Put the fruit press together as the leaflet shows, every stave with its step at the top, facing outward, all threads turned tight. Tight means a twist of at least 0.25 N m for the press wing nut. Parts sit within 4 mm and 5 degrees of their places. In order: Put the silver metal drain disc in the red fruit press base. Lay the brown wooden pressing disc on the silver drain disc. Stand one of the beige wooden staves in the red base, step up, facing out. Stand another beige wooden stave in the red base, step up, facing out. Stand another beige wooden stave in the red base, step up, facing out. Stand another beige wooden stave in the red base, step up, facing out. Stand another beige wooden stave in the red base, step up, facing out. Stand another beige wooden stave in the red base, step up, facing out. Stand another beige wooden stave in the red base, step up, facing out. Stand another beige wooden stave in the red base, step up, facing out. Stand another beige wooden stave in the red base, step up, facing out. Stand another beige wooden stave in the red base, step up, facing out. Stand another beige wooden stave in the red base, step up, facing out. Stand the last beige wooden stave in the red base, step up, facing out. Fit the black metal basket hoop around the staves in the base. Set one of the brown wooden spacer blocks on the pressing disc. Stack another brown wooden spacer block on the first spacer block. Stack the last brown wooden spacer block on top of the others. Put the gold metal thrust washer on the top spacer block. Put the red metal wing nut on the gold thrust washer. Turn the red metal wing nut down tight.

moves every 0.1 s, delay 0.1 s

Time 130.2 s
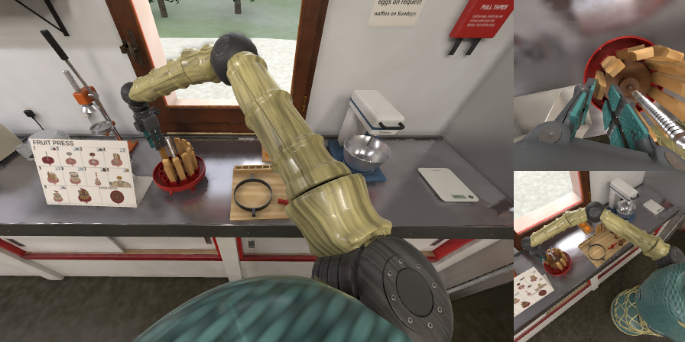C546 R383637429500600500585500447024e484537377 E460545

R504460499
R510463500500502500504
R522468501500505499500
R533473501500507499500
R546478501500509500500
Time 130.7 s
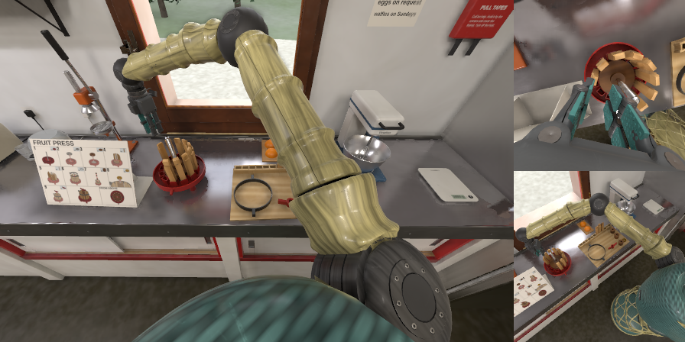C546 R390617429500600501582500443028e495525376 E460545

R555482501499511500500e550473502
R559487502499512500500e552476500
R558491502500512500500e552480499
R558496501500511499500e551485499
R558500501499511499500e549488498
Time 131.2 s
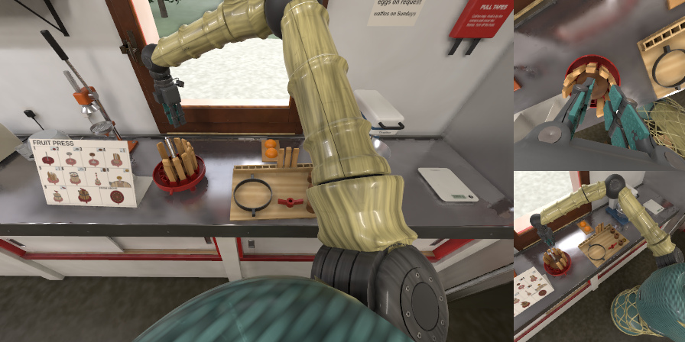C546 R420609429499600501569501427028e524512375 E460545

R558506501499512499500
R558510501499512499500
R558515501499512499500
R558518501500512500500
R557518501500512500500e544501495
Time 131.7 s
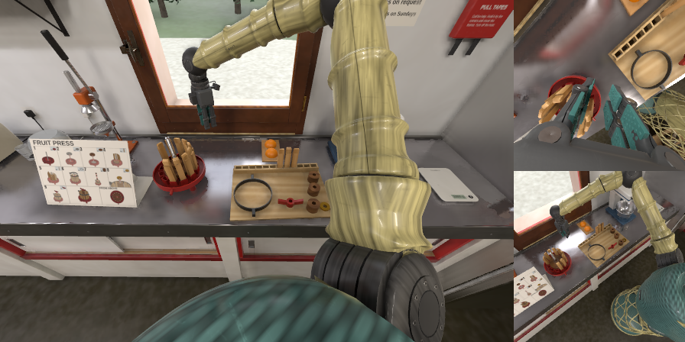C546 R452614430500600500551500414028e551511374 E460545

R558517501500511499500
R557517501500511499500
R557518501500512499500
R557518501500512499500
R557518501500511499500e541509489
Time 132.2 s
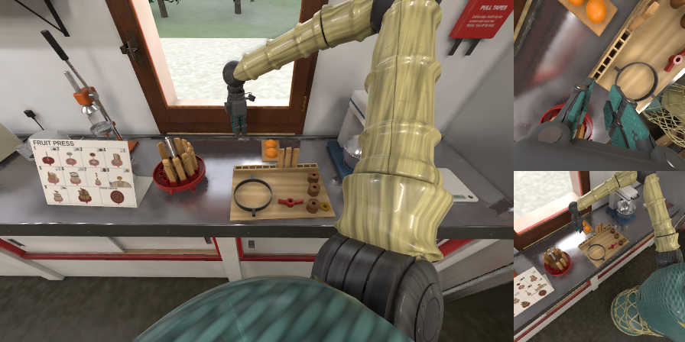C546 R484625430499600501530501405028e576514369 E460545

R557517501500511499500e541510488
R556517501500512499500e541511487
R555517501500512500500e539512486
R552517501500510499500
R538516500500507499500
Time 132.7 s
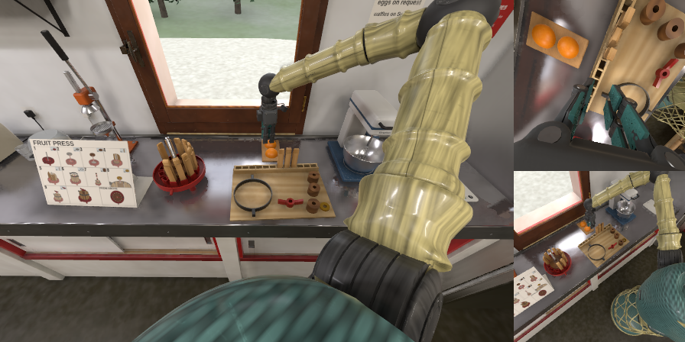C546 R515635430499600500509501400028e599521361 E460545

R523515500500505499500
R510513501
R501511500
R498508499
R499504498
